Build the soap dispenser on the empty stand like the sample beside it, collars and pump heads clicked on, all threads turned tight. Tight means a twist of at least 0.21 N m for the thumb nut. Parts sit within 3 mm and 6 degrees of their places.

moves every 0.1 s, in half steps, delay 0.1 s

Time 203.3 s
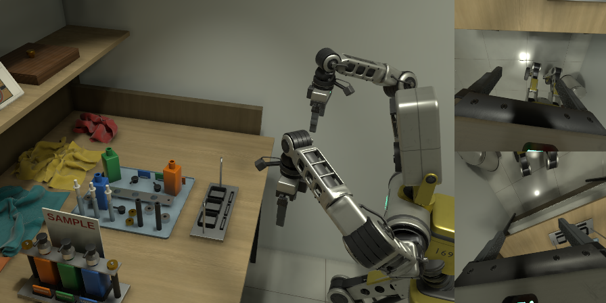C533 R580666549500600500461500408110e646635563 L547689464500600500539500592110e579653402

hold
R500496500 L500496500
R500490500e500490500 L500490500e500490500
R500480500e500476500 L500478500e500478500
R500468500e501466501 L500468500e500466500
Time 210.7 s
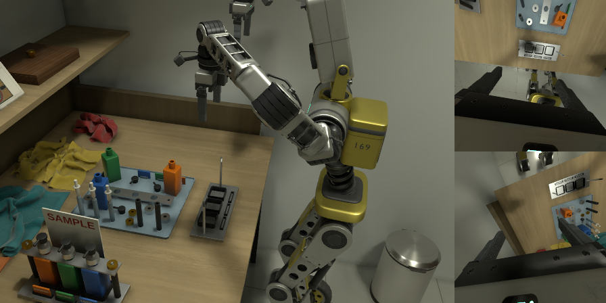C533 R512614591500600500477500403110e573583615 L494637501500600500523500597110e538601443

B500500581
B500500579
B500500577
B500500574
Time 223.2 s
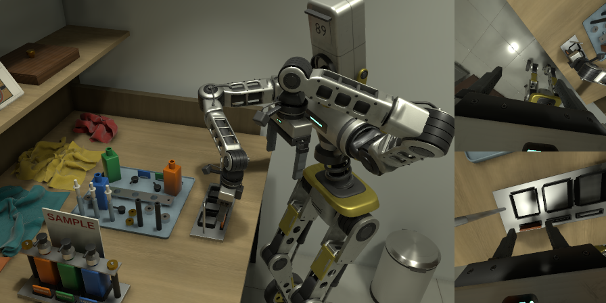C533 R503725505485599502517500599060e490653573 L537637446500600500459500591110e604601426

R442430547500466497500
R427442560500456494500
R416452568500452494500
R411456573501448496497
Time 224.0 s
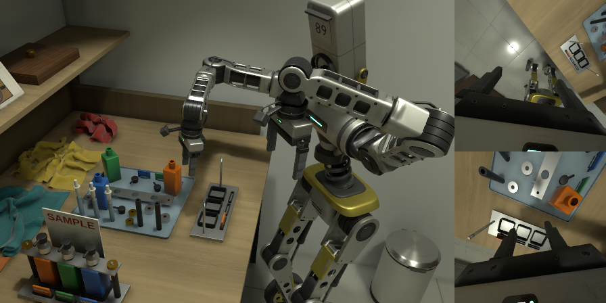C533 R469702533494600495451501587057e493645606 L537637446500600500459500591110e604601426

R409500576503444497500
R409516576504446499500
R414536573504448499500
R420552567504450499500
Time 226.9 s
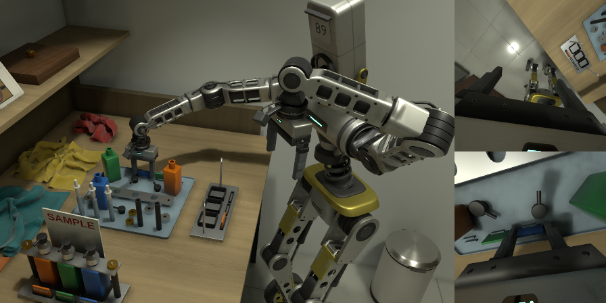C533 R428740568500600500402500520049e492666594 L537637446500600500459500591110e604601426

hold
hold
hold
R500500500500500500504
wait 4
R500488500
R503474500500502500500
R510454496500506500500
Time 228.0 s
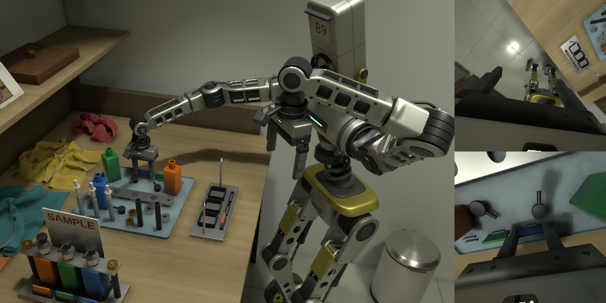C533 R428739568500600500402500520049e492664596 L537637446500600500459500591110e604601426

R521438493499510501500e502458544
R535420487499518501500
R548410483496526501500
R562408477496532501500
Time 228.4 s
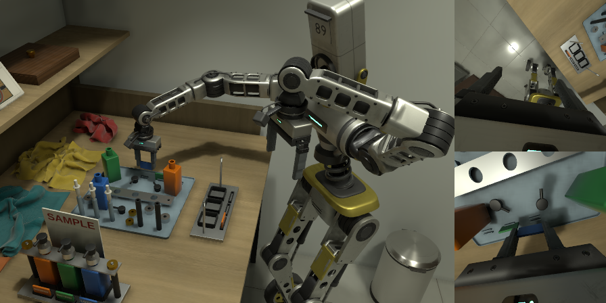C533 R433724565498600499405499531049e494654608 L537637446500600500459500591110e604601426

R575412473496538504500
R582426468496544504500
R589442467496548504500
R597462464497552506500
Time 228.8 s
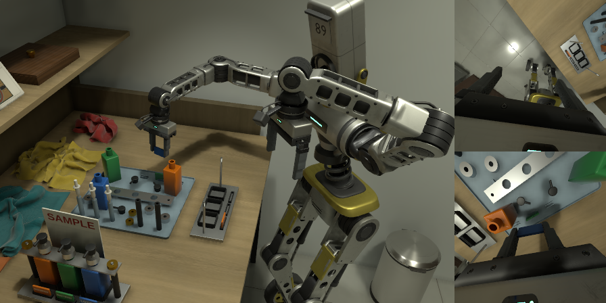C533 R450706559494600497418497558049e499647619 L537637446500600500459500591110e604601426

R603478461497556506500
R609494461499558507500
R610504460499560507500e496488490
R611510461499560507500
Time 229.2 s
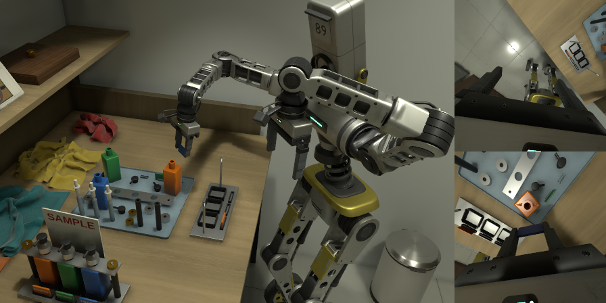C533 R476703550486599500454493589049e500645620 L537637446500600500459500591110e604601426

R611514461500558508500
R603528464501554507500
R592542470503550506500
R578562475501544504500
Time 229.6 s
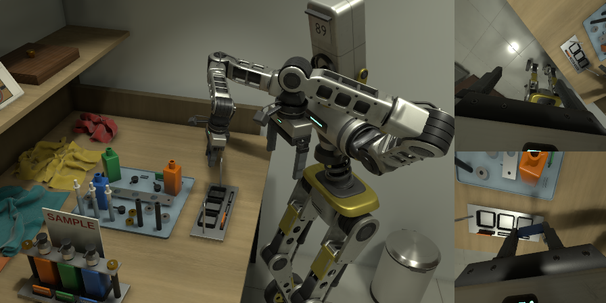C533 R499708543482598508494491599049e494646608 L537637446500600500459500591110e604601426

R565578477501536504500
R549584484500526503500
R535580487500520503500e493546453
R524564493500514500500e497534469
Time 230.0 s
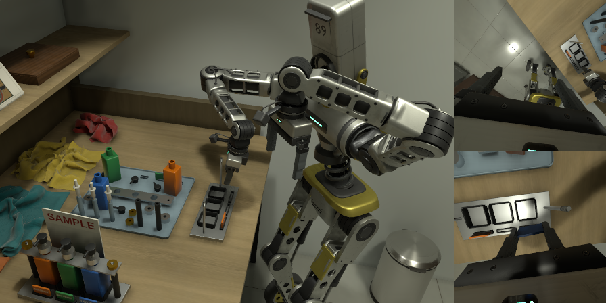C533 R509724539481597513514490599049e491656595 L537637446500600500459500591110e604601426

R516544496500508500500
R508526497500504500500
R501512499
R500504500
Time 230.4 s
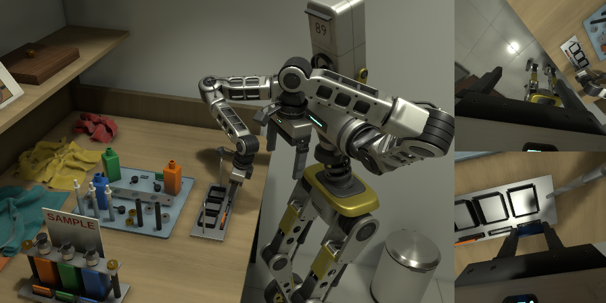C533 R512733538482597514519489598049e490660592 L537637446500600500459500591110e604601426

hold
R500500500
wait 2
R500502500
R499506501
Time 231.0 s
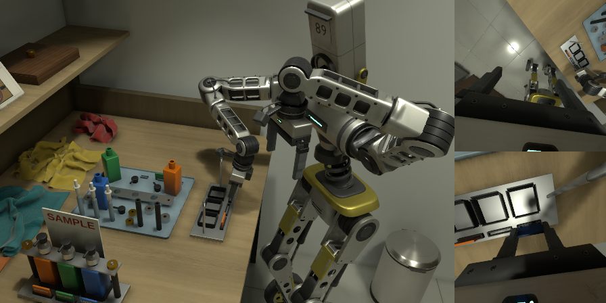C533 R512733538482597514519489598049e491660592 L537637446500600500459500591110e604601426

R499510501
R497510500
R499508499
R501504499
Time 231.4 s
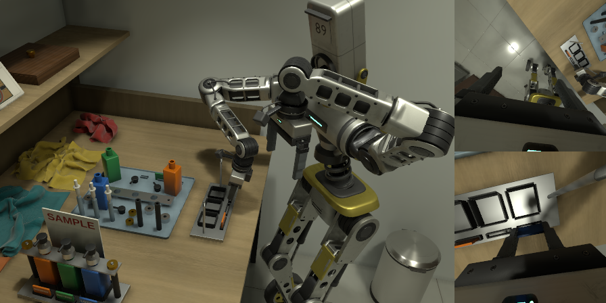C533 R512735538482597514519489598049e491661592 L537637446500600500459500591110e604601426

R503502500
R503502500
R503502500
R503502497
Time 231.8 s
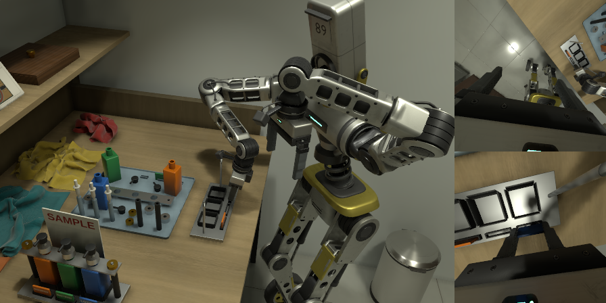C533 R512736538482597514519490598049e491662592 L537637446500600500459500591110e604601426

R500502494500500500500
R500502494496500496500
R500504497489500486500
R499506499484502479500
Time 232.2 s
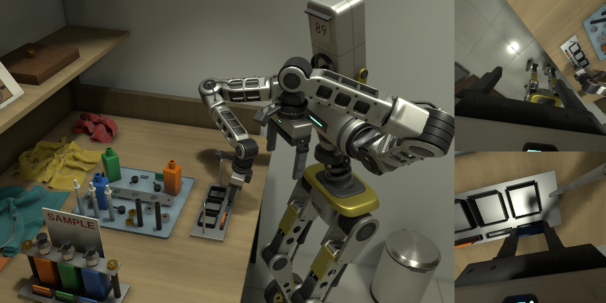C533 R512736538486598511519492598049e491662595 L537637446500600500459500591110e604601426

R499508501484502479500
R499506501486500483500
R499506501489500486500
R499506501
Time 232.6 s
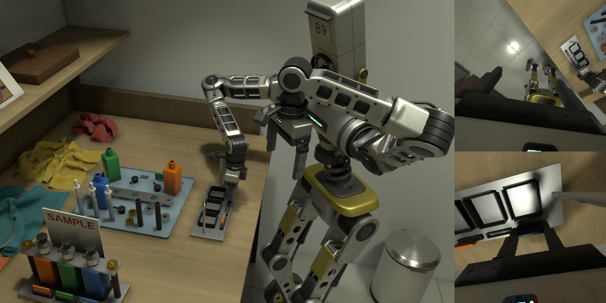C533 R512738538500600500520500598049e493663604 L537637446500600500459500591110e604601426

hold
R500502500
hold
hold
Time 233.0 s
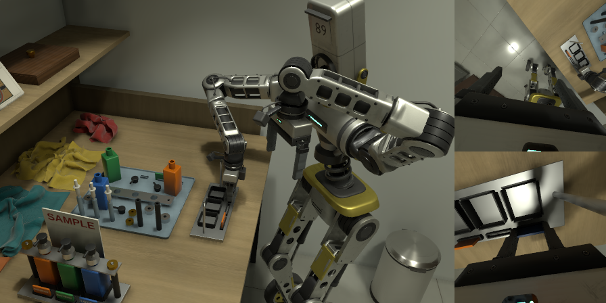C533 R512738538500600500520500598049e494663605 L537637446500600500459500591110e604601426

R500500500500500500511
hold
hold
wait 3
R500488500
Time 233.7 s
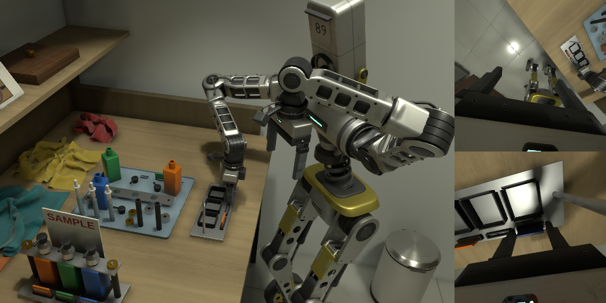C533 R512738538500600500520500598060e494663605 L537637446500600500459500591110e604601426

R499474501
R494452503500504500500
R490430504499508499500e502460516
R482410507499512496500e504448524
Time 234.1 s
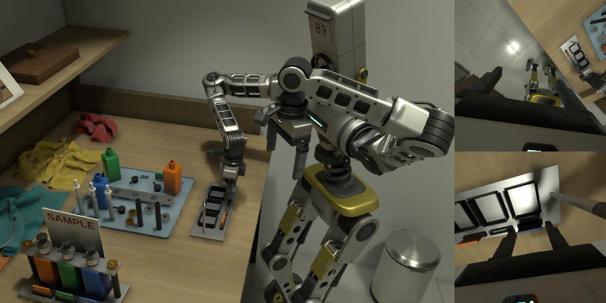C533 R511728539500600500523500597060e494657607 L537637446500600500459500591110e604601426

R473398510499518496500
R458402517499530493500
R444416523496540490500
R429440529494550489500
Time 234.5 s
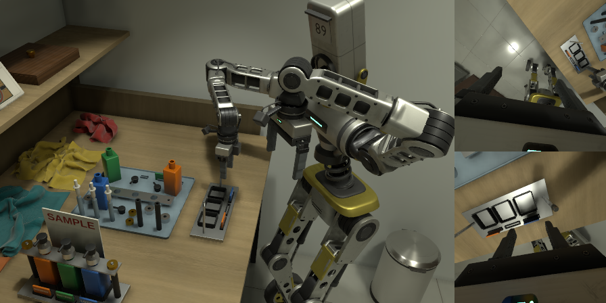C533 R502707542505600497543501590060e497648616 L537637446500600500459500591110e604601426

R417462533493558487500
R403486536490566487500
R394504539489572489500
R390516540484574490500
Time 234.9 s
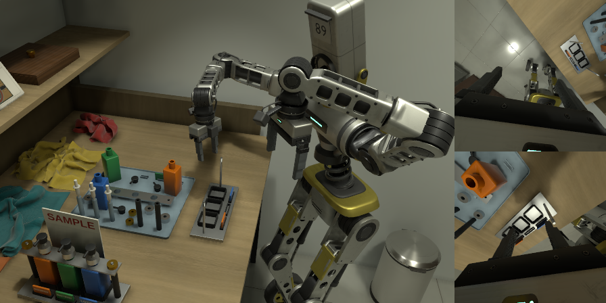C533 R481702550511598485581500559060e502649625 L537637446500600500459500591110e604601426

R390524540484574493500e516508521
R391532539484572496500
R393540538483568497503
R407556532486560500500
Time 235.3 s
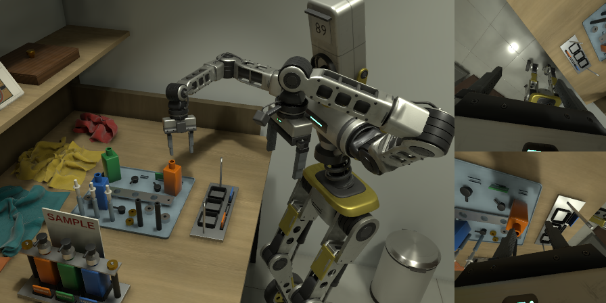C533 R460708558504596471599500515060e505652628 L537637446500600500459500591110e604601426

R424568526489548503500
R449574517492532503500
R470574510496520501503
R486564503499510501500
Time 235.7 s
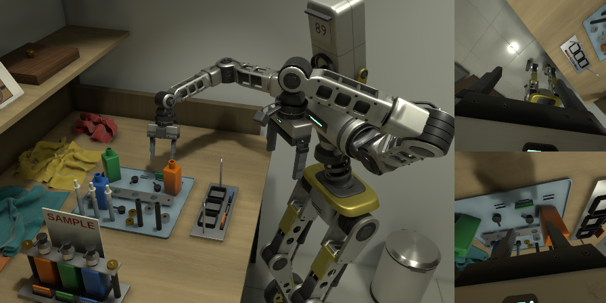C533 R445722563494593463598500482063e504657627 L537637446500600500459500591110e604601426

R496550499
R500530497
R501514499
hold
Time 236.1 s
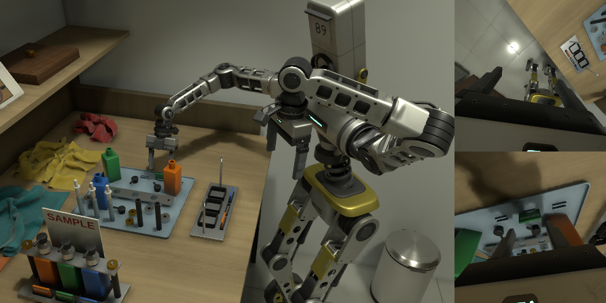C533 R444731563492593463598500480063e503660626 L537637446500600500459500591110e604601426

R500502500
hold
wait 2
R503506500
R504514499
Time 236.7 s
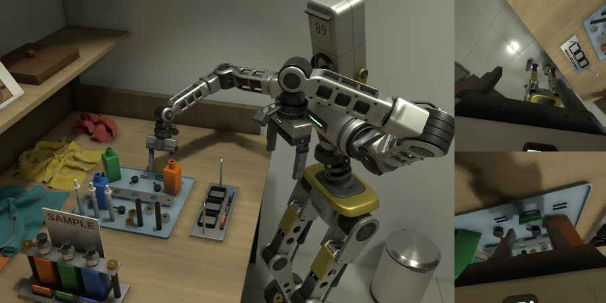C533 R444732563492593463598500480063e503660626 L537637446500600500459500591110e604601426

R503528500
R501536499
R501530499
R500516500
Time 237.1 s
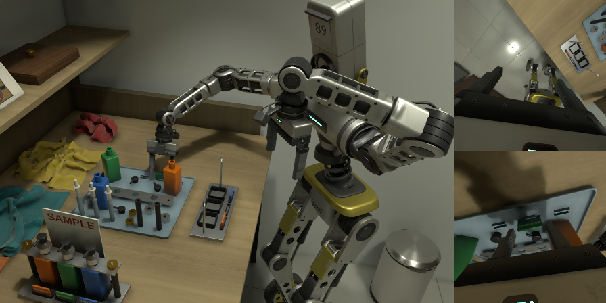C533 R445739563492593463598500480063e503662624 L537637446500600500459500591110e604601426

R500506500
hold
hold
R500500500500500500479
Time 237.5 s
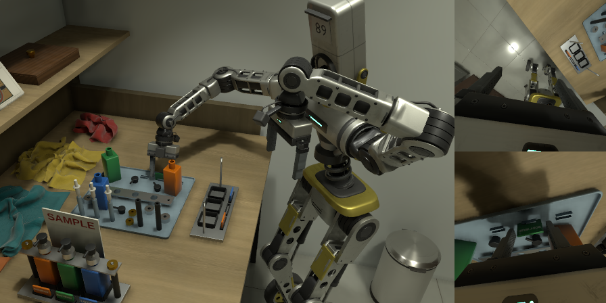C533 R445739563492593463598500480063e503663624 L537637446500600500459500591110e604601426

hold
hold
hold
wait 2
R500488500500500500504
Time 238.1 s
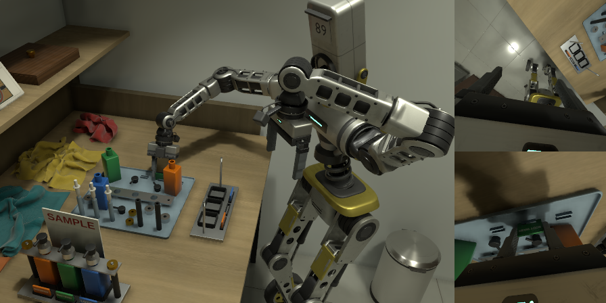C533 R445739563492593463598500480049e503663624 L537637446500600500459500591110e604601426

R500470500
R500444500
R501422499500498500500
R507408496499488499500e501462510
